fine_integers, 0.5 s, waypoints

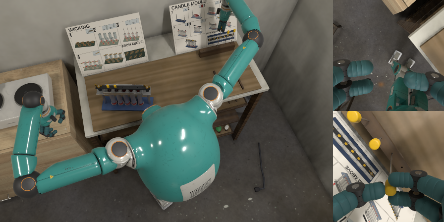R 420 -625 1067, 1 0 -100, -64 77 -1, 2, tips 0 -12 129, 12 8 130, -12 7 130. L 325 399 1124, 1 0 -100, 49 -87 0, 32, tips 0 25 129, 12 -24 131, -12 -24 131. Base. Camera -369 249 2193, 40 -25 -88, -55 -84 -2
41951,-62541,106743,-10704,29393,-59,179,0,-1153,12897,1151,798,13013,-1152,674,13019,32503,39861,112402,30402,7891,90,3173,0,2488,12916,1152,-2396,13059,-1152,-2394,13052,0,0,0

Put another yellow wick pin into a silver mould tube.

42411,-53528,114635,-10592,29403,-65,0,0,-763,12707,1151,400,12824,-1151,278,12824,32500,39914,112428,30366,7921,155,3171,0,2567,12910,1152,-2389,13067,-1152,-2459,13081,-5,-19,-2
